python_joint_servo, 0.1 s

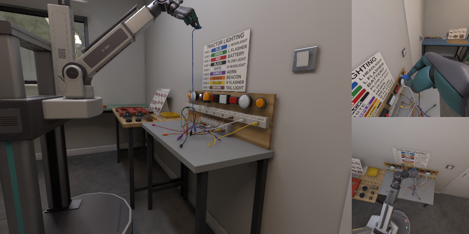R joints 1 131 126 -28 -82 83, 675 -89 1403, 69 14 -71, 20 -98 1, 0, tips 16 38 122, 16 60 122, 7 33 70, -8 28 65, -17 31 57. Torso joints 634. Base. Camera 341 -1054 1074, 22 96 -17, 97 -23 2
arm.servo_j([0.023, 2.292, 0.126, -0.488, -1.429, 1.457])
arm.gripper.move(0.000)
arm.move_thumb(0.016, 0.038, 0.122)
arm.move_index(0.016, 0.060, 0.122)
arm.move_middle(0.007, 0.033, 0.070)
arm.move_ring(-0.008, 0.028, 0.065)
arm.move_little(-0.017, 0.031, 0.057)
torso.move(0.634)
base.move(0.000, 0.000, 0.000)

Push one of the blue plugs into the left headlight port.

arm.servo_j([0.022, 2.314, 0.137, -0.488, -1.445, 1.449])
arm.move_thumb(0.020, 0.057, 0.114)
arm.move_index(0.019, 0.043, 0.117)
arm.move_ring(-0.008, 0.028, 0.064)
arm.move_little(-0.016, 0.030, 0.058)
